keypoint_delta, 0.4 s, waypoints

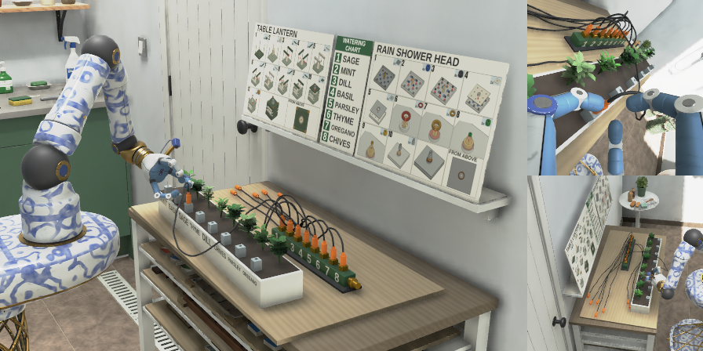R -221 619 1785, 74 34 -59, -54 -23 -81, 29, tips 0 -23 133, 20 11 133, -19 12 132. Base. Camera 1623, 0 31 95, 100 0 0

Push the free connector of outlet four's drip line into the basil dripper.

R527430508441577497422579499t500499500i500500500m499500500
